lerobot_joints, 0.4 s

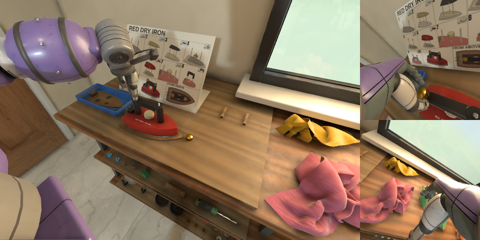R joints 99 60 -45 135 63 -100 60, 462 -202 218, 0 0 -100, 100 0 0, 96, tips 15 -12 123, 21 106 124, 4 106 125, -13 107 122. L joints 137 94 -102 121 53 -90 88, 425 480 148, 1 -1 -100, -48 -88 1, 32, tips 15 -23 124, 24 -70 125, 7 -71 125, -10 -40 66. Torso joints 333. Base. Head 41 43. Camera 174 54 458, 55 48 -68, 65 -76 0
{"right_j1.pos": 98.8, "right_j2.pos": 60.2, "right_j3.pos": -44.7, "right_j4.pos": 134.5, "right_j5.pos": 63.3, "right_j6.pos": -99.9, "right_j7.pos": 60.5, "right_grip.pos": 100, "right_thumb_x.pos": 15.0, "right_thumb_y.pos": -12.0, "right_thumb_z.pos": 123.1, "right_index_x.pos": 21.1, "right_index_y.pos": 105.7, "right_index_z.pos": 124.2, "right_middle_x.pos": 4.0, "right_middle_y.pos": 106.3, "right_middle_z.pos": 125.3, "right_ring_x.pos": -12.5, "right_ring_y.pos": 106.7, "right_ring_z.pos": 121.6, "left_j1.pos": 136.6, "left_j2.pos": 93.8, "left_j3.pos": -102.0, "left_j4.pos": 121.4, "left_j5.pos": 53.5, "left_j6.pos": -90.3, "left_j7.pos": 88.3, "left_grip.pos": 34, "left_thumb_x.pos": 14.6, "left_thumb_y.pos": -22.9, "left_thumb_z.pos": 124.5, "left_index_x.pos": 23.7, "left_index_y.pos": -70.3, "left_index_z.pos": 125.3, "left_middle_x.pos": 6.6, "left_middle_y.pos": -70.6, "left_middle_z.pos": 124.9, "left_ring_x.pos": -9.8, "left_ring_y.pos": -40.0, "left_ring_z.pos": 65.6, "t1.pos": 332.8, "forward.pos": 0.0, "left.pos": 0.0, "turn_left.pos": 0.0, "pan.pos": 40.9, "tilt.pos": 43.0}

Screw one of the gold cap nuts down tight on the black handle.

{"right_j1.pos": 98.4, "right_j2.pos": 60.0, "right_j3.pos": -44.1, "right_j4.pos": 134.5, "right_j5.pos": 63.2, "right_j6.pos": -100.1, "right_j7.pos": 60.4, "right_grip.pos": 100, "right_thumb_x.pos": 14.9, "right_thumb_y.pos": -12.0, "right_thumb_z.pos": 123.1, "right_index_x.pos": 21.1, "right_index_y.pos": 105.6, "right_index_z.pos": 124.3, "right_middle_x.pos": 3.9, "right_middle_y.pos": 106.3, "right_middle_z.pos": 125.3, "right_ring_x.pos": -12.6, "right_ring_y.pos": 106.7, "right_ring_z.pos": 121.6, "left_j1.pos": 140.1, "left_j2.pos": 75.6, "left_j3.pos": -109.5, "left_j4.pos": 104.3, "left_j5.pos": 69.2, "left_j6.pos": -114.6, "left_j7.pos": 137.1, "left_grip.pos": 24, "left_thumb_x.pos": 14.6, "left_thumb_y.pos": -28.9, "left_thumb_z.pos": 124.5, "left_index_x.pos": 23.7, "left_index_y.pos": -65.3, "left_index_z.pos": 125.3, "left_middle_x.pos": 6.6, "left_middle_y.pos": -66.6, "left_middle_z.pos": 124.9, "left_ring_x.pos": -9.8, "left_ring_y.pos": -40.0, "left_ring_z.pos": 65.7, "t1.pos": 332.8, "forward.pos": 0.0, "left.pos": 0.0, "turn_left.pos": 0.0, "pan.pos": 40.8, "tilt.pos": 43.0}
